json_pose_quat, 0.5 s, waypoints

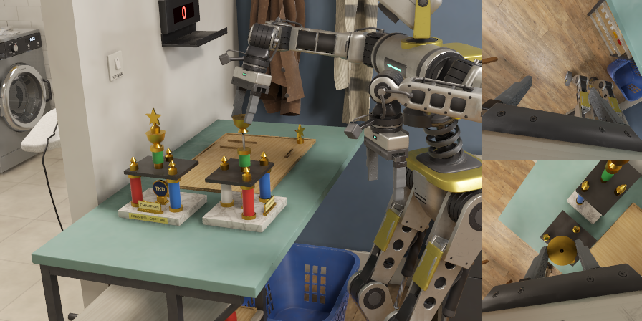R 491 -99 280, 32 9 -94, 27 -96 0, 52. L 308 350 229, 0 0 -100, 0 -100 0, 110. Base. Camera 937 1616 793, -23 -91 -34, -96 26 -5
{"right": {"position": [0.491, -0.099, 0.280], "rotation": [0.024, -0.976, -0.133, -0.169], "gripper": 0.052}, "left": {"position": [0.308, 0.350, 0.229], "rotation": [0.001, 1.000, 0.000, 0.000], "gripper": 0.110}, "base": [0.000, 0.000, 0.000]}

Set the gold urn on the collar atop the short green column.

{"right": {"position": [0.491, -0.099, 0.235], "rotation": [0.022, -0.976, -0.133, -0.173], "gripper": 0.042}, "base": [0.000, 0.000, 0.001]}
